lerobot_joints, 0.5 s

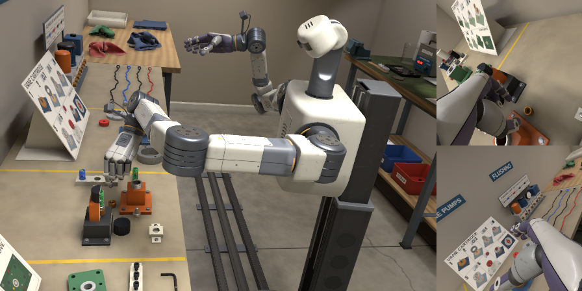R joints 16 64 42 141 -119 91 -73, 427 -377 367, 80 49 -35, 54 -84 5, 96, tips 15 -12 123, 21 106 124, 4 106 125, -13 107 122, -28 104 102. L joints 95 17 -95 85 67 -114 131, 596 119 89, 1 3 -100, -35 -94 -3, 20, tips 15 -22 125, 15 -71 126, 6 -43 74, -10 -40 66, -22 -39 60. Torso joints 634. Base. Camera 362 1142 724, -4 -90 -44, -99 -1 11
{"right_j1.pos": 15.9, "right_j2.pos": 63.8, "right_j3.pos": 42.4, "right_j4.pos": 140.9, "right_j5.pos": -118.8, "right_j6.pos": 91.3, "right_j7.pos": -72.8, "right_grip.pos": 100, "right_thumb_x.pos": 14.9, "right_thumb_y.pos": -12.0, "right_thumb_z.pos": 123.1, "right_index_x.pos": 21.1, "right_index_y.pos": 105.7, "right_index_z.pos": 124.2, "right_middle_x.pos": 3.9, "right_middle_y.pos": 106.3, "right_middle_z.pos": 125.3, "right_ring_x.pos": -12.6, "right_ring_y.pos": 106.7, "right_ring_z.pos": 121.6, "right_little_x.pos": -28.2, "right_little_y.pos": 104.4, "right_little_z.pos": 102.2, "left_j1.pos": 94.6, "left_j2.pos": 17.4, "left_j3.pos": -95.4, "left_j4.pos": 84.7, "left_j5.pos": 66.7, "left_j6.pos": -113.7, "left_j7.pos": 131.3, "left_grip.pos": 21, "left_thumb_x.pos": 14.7, "left_thumb_y.pos": -22.2, "left_thumb_z.pos": 124.6, "left_index_x.pos": 15.1, "left_index_y.pos": -71.5, "left_index_z.pos": 125.5, "left_middle_x.pos": 6.5, "left_middle_y.pos": -43.3, "left_middle_z.pos": 73.9, "left_ring_x.pos": -9.6, "left_ring_y.pos": -39.8, "left_ring_z.pos": 66.3, "left_little_x.pos": -21.5, "left_little_y.pos": -39.1, "left_little_z.pos": 59.7, "t1.pos": 634.1, "forward.pos": 0.0, "left.pos": 0.0, "turn_left.pos": 0.0}

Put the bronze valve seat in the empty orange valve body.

{"right_j1.pos": 16.1, "right_j2.pos": 64.1, "right_j3.pos": 42.4, "right_j4.pos": 140.8, "right_j5.pos": -118.6, "right_j6.pos": 91.3, "right_j7.pos": -72.7, "right_grip.pos": 100, "right_thumb_x.pos": 14.9, "right_thumb_y.pos": -12.0, "right_thumb_z.pos": 123.1, "right_index_x.pos": 21.1, "right_index_y.pos": 105.6, "right_index_z.pos": 124.3, "right_middle_x.pos": 3.9, "right_middle_y.pos": 106.3, "right_middle_z.pos": 125.3, "right_ring_x.pos": -12.6, "right_ring_y.pos": 106.7, "right_ring_z.pos": 121.6, "right_little_x.pos": -28.2, "right_little_y.pos": 104.3, "right_little_z.pos": 102.2, "left_j1.pos": 97.1, "left_j2.pos": 15.5, "left_j3.pos": -107.6, "left_j4.pos": 82.5, "left_j5.pos": 71.4, "left_j6.pos": -103.5, "left_j7.pos": 134.5, "left_grip.pos": 17, "left_thumb_x.pos": 14.7, "left_thumb_y.pos": -26.3, "left_thumb_z.pos": 123.6, "left_index_x.pos": 15.1, "left_index_y.pos": -68.4, "left_index_z.pos": 124.5, "left_middle_x.pos": 6.5, "left_middle_y.pos": -43.2, "left_middle_z.pos": 73.6, "left_ring_x.pos": -9.6, "left_ring_y.pos": -39.9, "left_ring_z.pos": 65.9, "left_little_x.pos": -21.4, "left_little_y.pos": -39.1, "left_little_z.pos": 59.8, "t1.pos": 632.9, "forward.pos": 0.0, "left.pos": 0.0, "turn_left.pos": 0.0}
